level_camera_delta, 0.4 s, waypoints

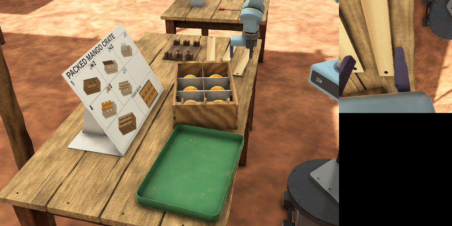R 307 648 1428, 4 99 16, 98 0 -20, 67. Camera 708, -2 54 84, 100 4 0

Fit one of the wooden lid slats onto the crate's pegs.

R495527502501518500484
